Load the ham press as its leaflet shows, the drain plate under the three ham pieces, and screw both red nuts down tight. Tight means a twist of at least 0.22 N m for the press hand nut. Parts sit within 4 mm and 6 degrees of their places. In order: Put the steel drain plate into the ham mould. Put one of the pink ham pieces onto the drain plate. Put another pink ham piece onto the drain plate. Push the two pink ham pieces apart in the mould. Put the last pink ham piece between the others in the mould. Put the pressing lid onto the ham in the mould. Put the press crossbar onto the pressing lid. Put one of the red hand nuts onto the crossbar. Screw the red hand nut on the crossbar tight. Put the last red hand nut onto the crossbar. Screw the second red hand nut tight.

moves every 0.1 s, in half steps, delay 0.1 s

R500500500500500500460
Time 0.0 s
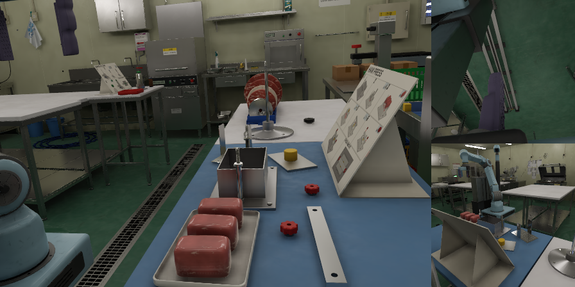C515 R440498354500600499599500483072e361466362

R504504513
R509512534500502500500
R516520560500504500500
R524528580500504500500
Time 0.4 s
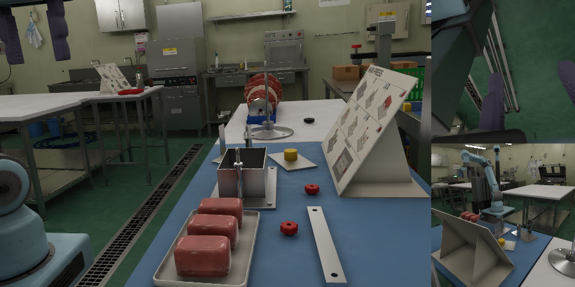C515 R442501362500600500598500482037e362466363

R528532593500506500500
R527534600501506498500
R527534600501506498500
R527534600502506501500
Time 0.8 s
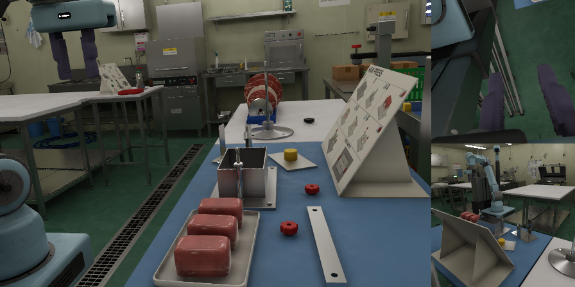C515 R448508383501600499598499478032e368463366

R529534601502506501500
R529536601501506498500
R528536602501506498500
R529534601501506498500
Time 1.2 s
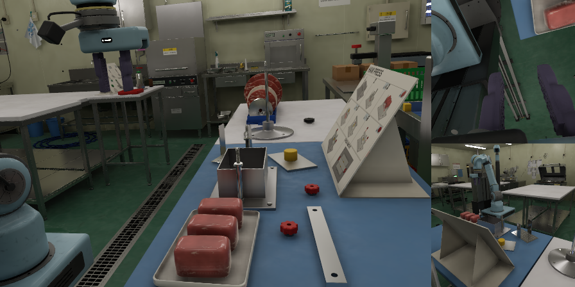C515 R454516405500600500596500474032e378457376

R530532599500506500500
R529534601500506500500
R529534601501506498500
R530534599503506499500
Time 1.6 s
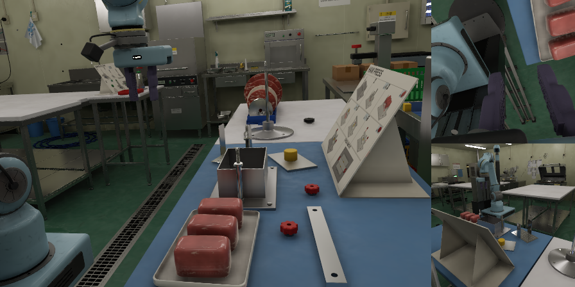C515 R460524427500600499595500469032e389453394

R529534601503506499500
R531534602501506498500
R529534601501506498500
R531534602501504498500
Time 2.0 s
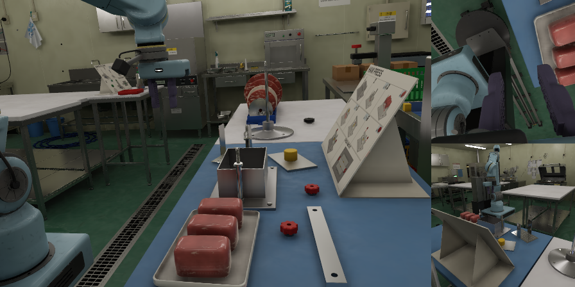C515 R466532449500600500594500465032e397453416

R531534602500504500500
R531534602500506500500
R531536602501506498500
R529534601501506498500
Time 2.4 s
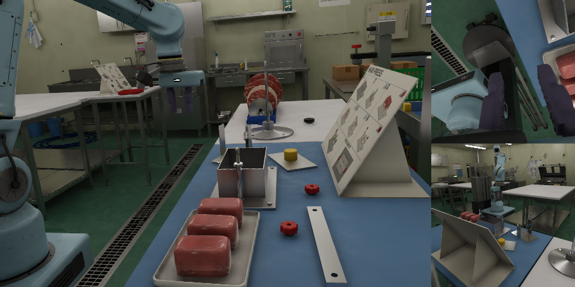C515 R473540472500600499592500461032e405458438

R531534602503506499500e529542592
R531534602503506499500
R529532601500504500500
R530534599500504500500
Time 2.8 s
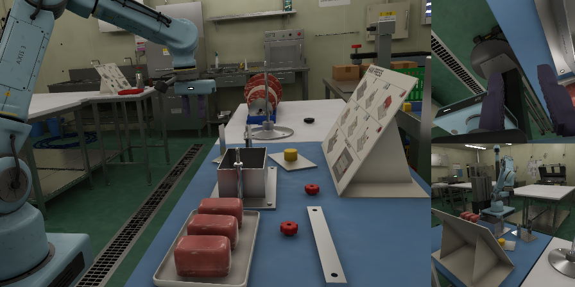C515 R479547494500600500591500458032e411468457

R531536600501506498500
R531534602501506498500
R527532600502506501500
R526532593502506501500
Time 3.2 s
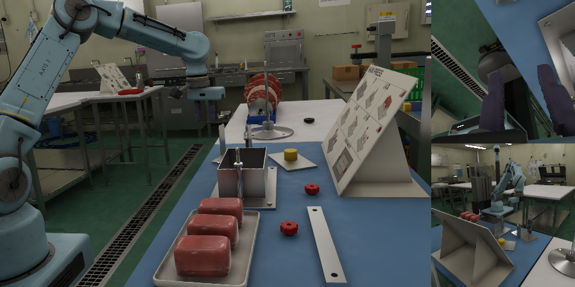C515 R485555516500600500589500453032e419482472

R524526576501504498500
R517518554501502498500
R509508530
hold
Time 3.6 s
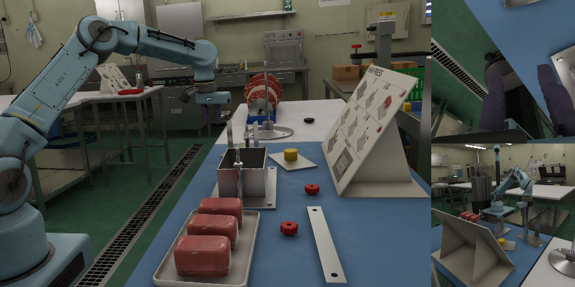C515 R488560528500600500587500452032e425492480

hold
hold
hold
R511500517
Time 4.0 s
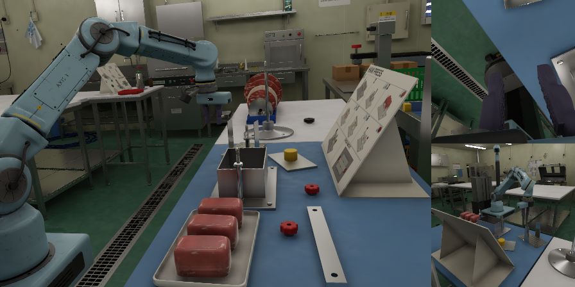C515 R488560528500600500587500452032e425492480

R520500535
R528500546
R531498552
R528500546512500495500e522544518
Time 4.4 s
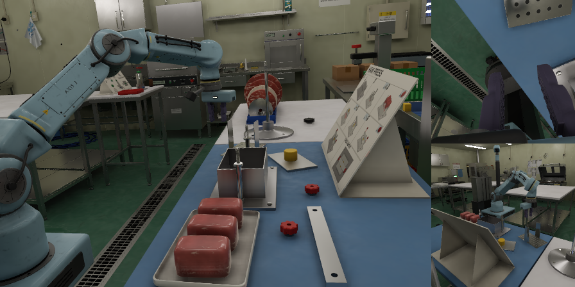C515 R494559538500600500588500452032e433504484

R519502533527500487500e477492509
R512496524537500481500e450460501
R514494521538502479500e449458498
R510496512524502483500e465472498
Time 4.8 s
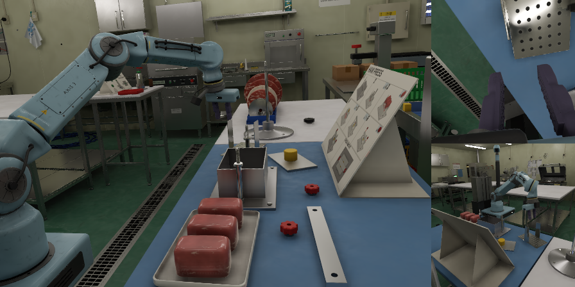C515 R498559544512597523588501452032e426500485

Re485488499
hold
hold
R510504516502500501488
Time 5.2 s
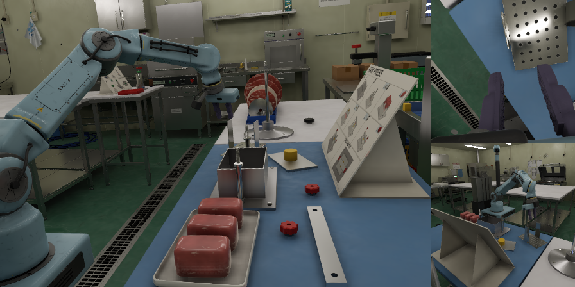C515 R498559545515595527587500451032e424498485

R520508531
R528518537
R525522538
R518534525
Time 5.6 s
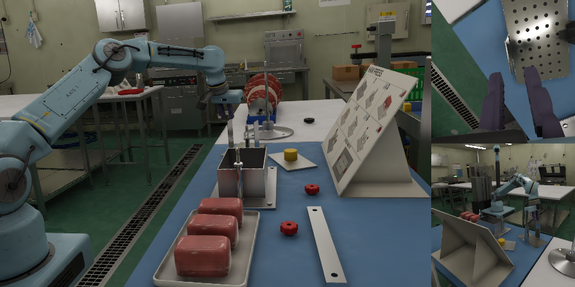C515 R503562552515595527587501452020e432509487

R511540510
R506530501
R506522497
R504512497
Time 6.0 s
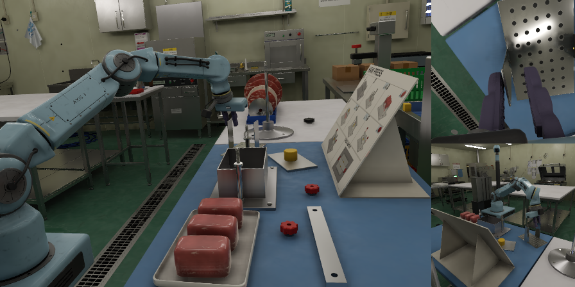C515 R505569553515595527587501451020e434513488

hold
hold
R500500500500500500480
hold
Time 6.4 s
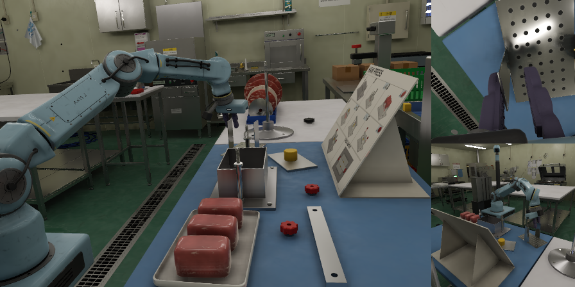C515 R505569553515595528587501451017e434513488

hold
hold
hold
hold
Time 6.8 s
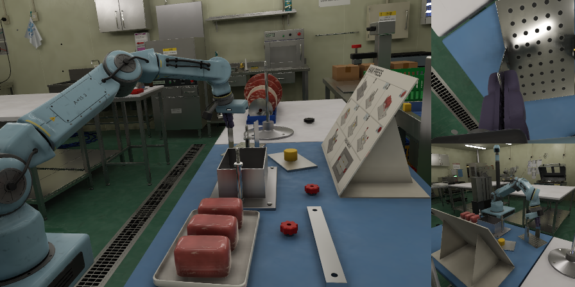C515 R505570553515595528587501451002e434513488

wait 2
R499480497
R499456493500498500500
R500434470501496498500
R497422449501492498500
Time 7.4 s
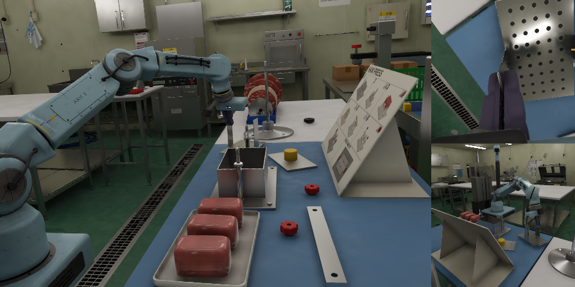C515 R505564552514595528588501452002e434508486

R493416435498490499500
R495414432498490499500e476430463
R495414432501490498500
R496416430501490498500
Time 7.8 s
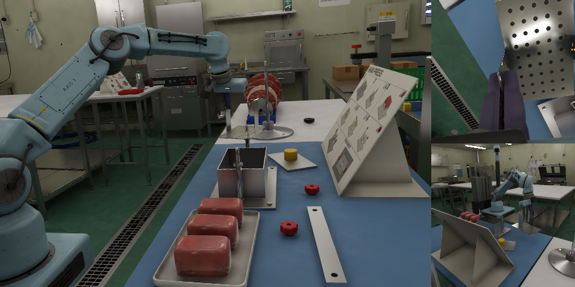C515 R504546538512595529591502459002e429492477

R495418427499490497500
R495422423499490497500
R492434415498490499500
R493450406498488499500
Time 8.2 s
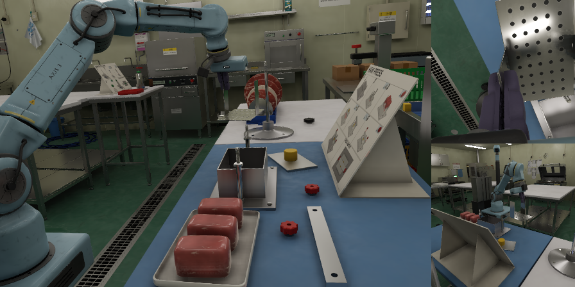C515 R503529522510595530594501466002e426479465

R493470401501488498500
R494482395501490498500
R492492394498490499500e479460446
R493496393498490499500
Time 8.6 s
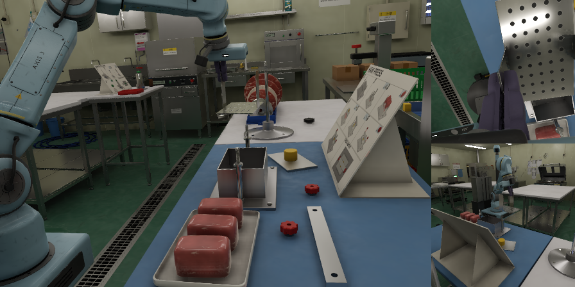C515 R501524500507595531596501473002e421468452

R491500392498490499500
R493506393499490497500
R493528409499492497500
R494554425500494500500
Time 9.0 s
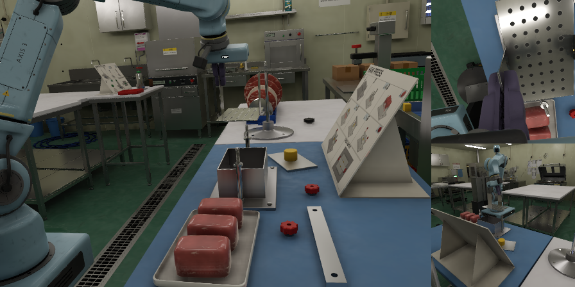C515 R499526476506595531598500481002e419462440

R497576458500496500500
R499582484
R500566500
R500542500
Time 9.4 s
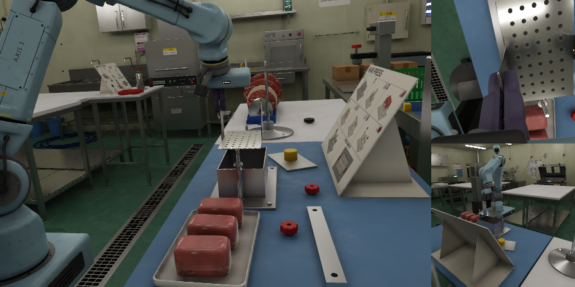C515 R499542469504595532599501484002e422464440

R501518498e502506513
R500504500
hold
R500496500499500497500
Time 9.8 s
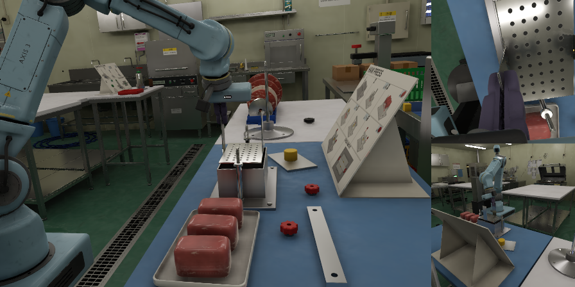C515 R499547469504595531599501483002e423465442

R500496500
hold
hold
R500506500
R499514502
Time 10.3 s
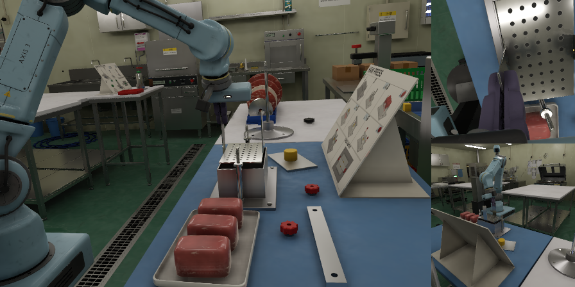C515 R499547469505595531599501483002e423465442

R500524500
R500530500
R501540498
R501550498
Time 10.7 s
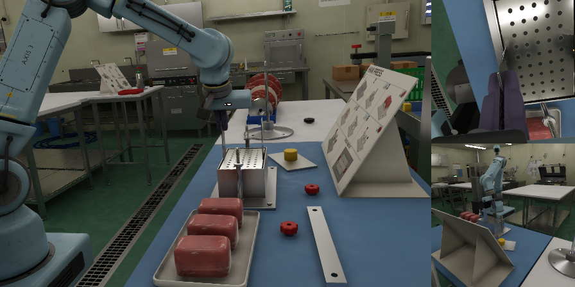C515 R499553469505595531599501484002e425467444

R500554500
R498550499
R499536497
R501522498
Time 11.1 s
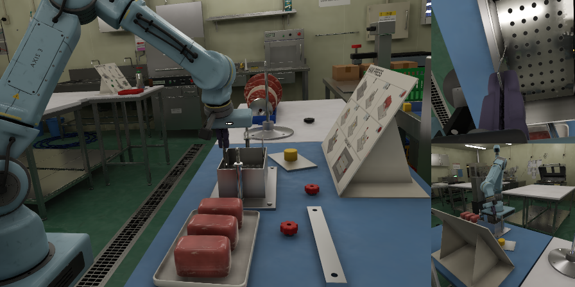C515 R499565469504595531599501483002e430470447

R500510500499500497500
hold
hold
hold
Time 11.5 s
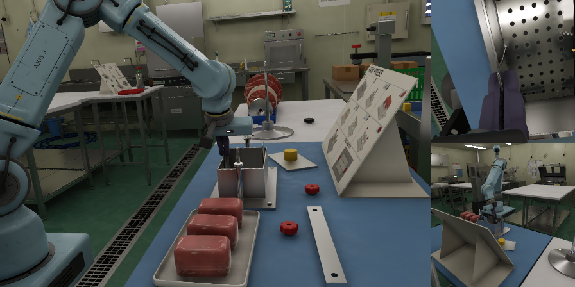C515 R499567469505595531599500483002e431470447

R500500500500500500510
hold
hold
hold
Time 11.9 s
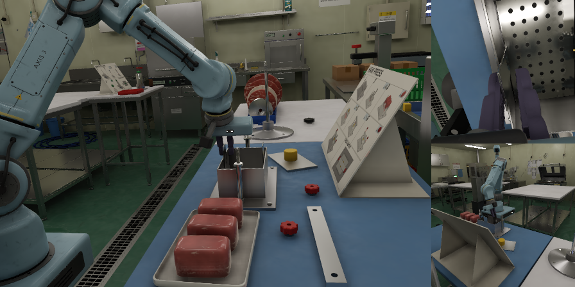C515 R499567469505595531599500483016e431470447

hold
hold
R496486500
R493468501500500500540
R493446496500500500540
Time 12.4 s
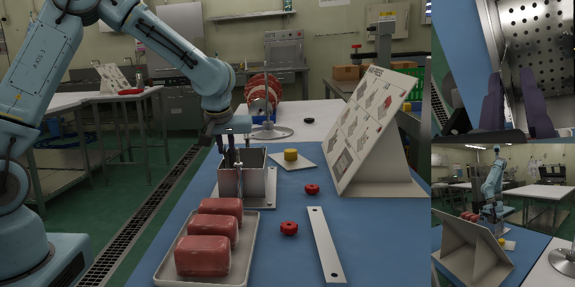C515 R498564469505595531599500483016e429469446

R496434487499502502540
R490428463495516502540
R484436440489532503536e448472478
R478460421488554505500
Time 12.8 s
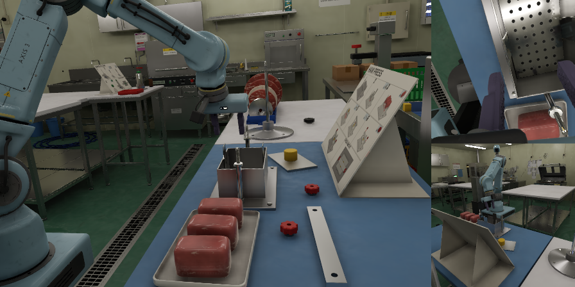C515 R496549461508596526596500471064e420463440

R478490412487574507500
R476516411488586510500
R477538418490590511500
R479556428491590513500e507522551
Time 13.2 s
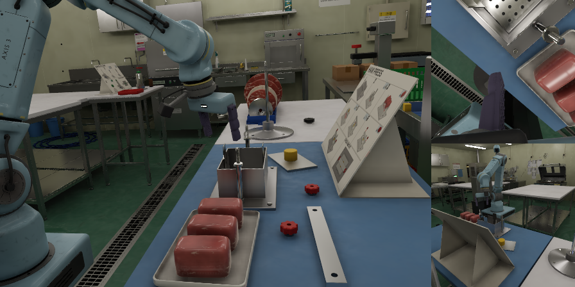C515 R491551443513598512562501421072e413461440

R480570433493590514500e525536569
R484572444495584513500
R484566449495576513500
R487550464497556514500
